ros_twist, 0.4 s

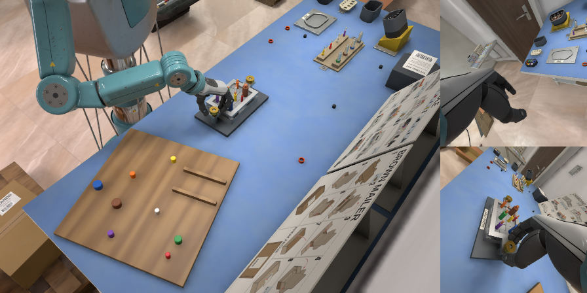R 412 -246 66, 0 0 -100, 82 57 0, 33, tips 15 23 124, 24 71 126, 7 71 125. L 378 498 247, 0 0 -100, -87 -50 0, 26, tips 15 -18 124, 15 -75 125, 7 -43 74. Base. Camera 592 -1006 858, -13 62 -78, 98 21 0

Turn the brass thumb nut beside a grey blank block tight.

right_twist: {linear: {x: 0.002, y: 0.003, z: 0.000}, angular: {x: 0.00, y: 0.00, z: 0.00}}
right_gripper: {position: 0.012}
right_thumb: {thumb_x: -0.001, thumb_y: 0.028, thumb_z: 0.002}
right_index: {index_x: 0.000, index_y: -0.032, index_z: 0.000}
right_middle: {middle_x: -0.002, middle_y: -0.028, middle_z: 0.001}
left_twist: {linear: {x: 0.000, y: 0.000, z: 0.000}, angular: {x: 0.00, y: 0.00, z: 0.00}}
left_gripper: {position: 0.026}
left_thumb: {thumb_x: 0.000, thumb_y: 0.000, thumb_z: 0.000}
left_index: {index_x: 0.000, index_y: 0.000, index_z: 0.000}
left_middle: {middle_x: 0.000, middle_y: 0.000, middle_z: 0.000}
cmd_vel: {linear: {x: 0.000, y: 0.000}, angular: {z: 0.000}}
